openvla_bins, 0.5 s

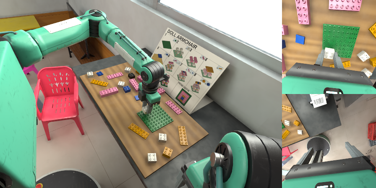R 108 230 316, -8 72 69, 39 66 -64, 110. L 27 66 779, -8 71 70, 47 64 -60, 31. Base. Camera 642, 8 -72 -69

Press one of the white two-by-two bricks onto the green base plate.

128 128 128 128 128 128 255 129 133 130 128 118 119 0 128 128 128
